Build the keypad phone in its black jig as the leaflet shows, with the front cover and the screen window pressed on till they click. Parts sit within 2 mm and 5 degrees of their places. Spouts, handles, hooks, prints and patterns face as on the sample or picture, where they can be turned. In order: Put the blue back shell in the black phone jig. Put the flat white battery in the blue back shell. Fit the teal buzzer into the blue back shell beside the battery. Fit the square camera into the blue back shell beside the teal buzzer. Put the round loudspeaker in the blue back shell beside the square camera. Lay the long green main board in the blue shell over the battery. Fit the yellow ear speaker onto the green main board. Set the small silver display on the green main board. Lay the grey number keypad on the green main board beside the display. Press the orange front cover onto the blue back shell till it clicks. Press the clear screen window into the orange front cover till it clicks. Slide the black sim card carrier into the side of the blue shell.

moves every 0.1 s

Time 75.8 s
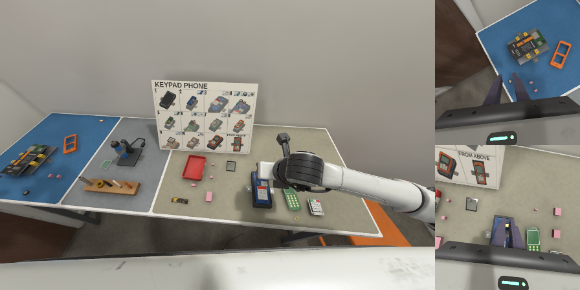C552 R545626315503591542600500492011e614573266 L310612301462591519544500590029e361530221 E498552

R499503500
R499506500
R500507499
R500506499
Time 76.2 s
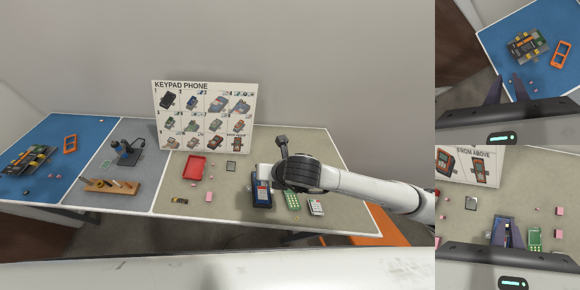C552 R545628315503591542600500492011e614574265 L310612301462591519544500590029e361530221 E498552

R500504500
R500503500
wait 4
R500500500500500500505
hold
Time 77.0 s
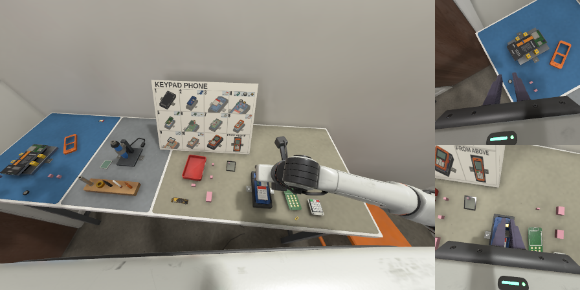C552 R545630315503591542600500492011e614574265 L310612301462591519544500590029e361530221 E498552

hold
hold
hold
hold
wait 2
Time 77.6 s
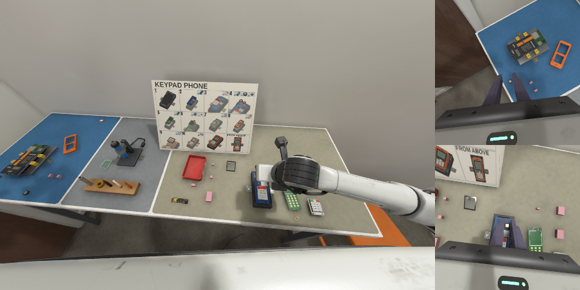C552 R545630315503591542600500492016e614574265 L310612301462591519544500590029e361530221 E498552

R500496500 L500505500
R500491500 L500512500
R500485500 L500522500
R498481502 L501529500
